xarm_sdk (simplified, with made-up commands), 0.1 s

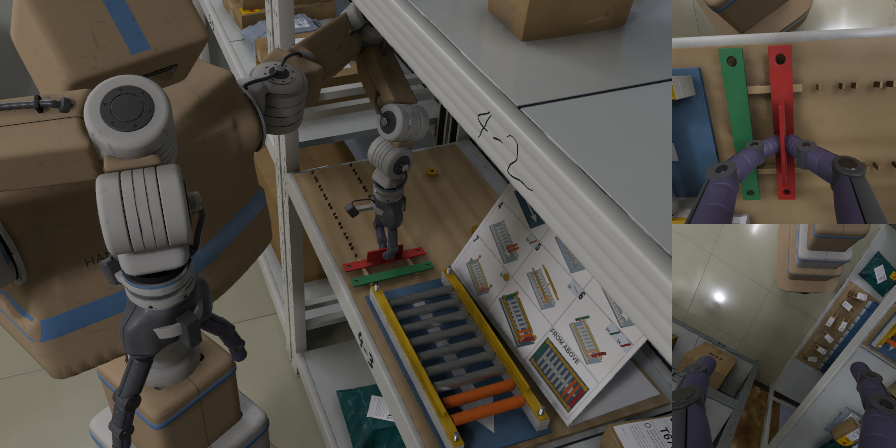R 367 -179 453, 0 0 -100, 0 100 0, 126, tips 0 -74 146, 0 74 147. L 106 491 45, 0 0 -100, -87 49 0, 0, tips 0 7 145, 0 -8 146. Base. Camera 783 -410 1046, -52 57 -64, 74 67 0
right.set_servo_cartesian([367.4, -179.4, 452.9, -179.8, -0.1, 180.0])
right.set_gripper_position(850)
right.move_thumb(0.0, -74.4, 146.1)
right.move_index(0.0, 73.6, 146.7)
left.set_servo_cartesian([105.7, 490.9, 44.6, -179.8, -0.1, -119.6])
left.set_gripper_position(0)
left.move_thumb(0.0, 7.2, 145.2)
left.move_index(0.0, -7.9, 145.9)
base.move(0.0, 0.0, 0.0)

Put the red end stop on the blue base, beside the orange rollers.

right.set_servo_cartesian([367.3, -179.4, 453.0, -179.8, -0.2, 180.0])
left.set_servo_cartesian([105.9, 491.1, 51.1, -179.8, -0.1, -119.6])
left.move_thumb(0.0, -4.2, 139.3)
left.move_index(0.0, 10.3, 136.7)
